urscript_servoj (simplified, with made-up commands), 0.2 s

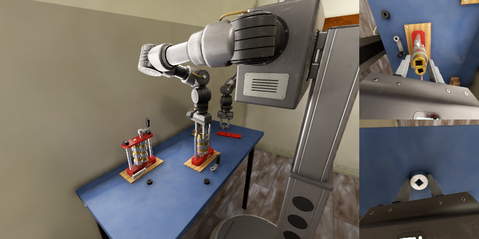R joints 72 48 -124 91 -42 -13 30, 428 -402 18, 0 0 -100, -98 -20 0, 42. L joints 86 2 -117 119 -68 -16 97, 342 60 162, 0 0 -100, 95 -31 0, 44. Torso joints 853. Base. Camera -82 706 553, 61 -70 -37, -76 -64 -5
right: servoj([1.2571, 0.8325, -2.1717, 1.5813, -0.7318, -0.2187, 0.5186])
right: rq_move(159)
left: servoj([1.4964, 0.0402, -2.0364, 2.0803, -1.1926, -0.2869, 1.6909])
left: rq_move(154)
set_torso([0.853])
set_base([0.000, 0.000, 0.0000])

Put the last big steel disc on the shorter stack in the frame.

right: servoj([1.2819, 0.8478, -2.1662, 1.6184, -0.7586, -0.2267, 0.5334])
right: rq_move(182)
left: servoj([1.5216, 0.0435, -2.0205, 2.1084, -1.2034, -0.2677, 1.7145])
set_base([0.000, 0.000, 0.0002])
